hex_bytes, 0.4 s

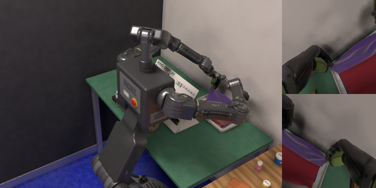R 589 1208 1567, -8 99 8, 82 2 58, 0, tips 16 40 124, 21 54 124, 5 49 121, -12 55 122, -27 57 109. L 492 1218 1745, -3 100 1, -88 -2 -48, 0, tips 15 -39 124, 22 -53 124, 4 -50 121, -13 -55 122, -27 -57 109. Base. Camera 1347, 0 59 81, 100 -1 0

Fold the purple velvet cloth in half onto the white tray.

7F673E8BE897802813FFF8008008008008008008008008008008008008008008008098BF8AF7737FB7EBFFF800800800800800800800800800800800800800800800800800800
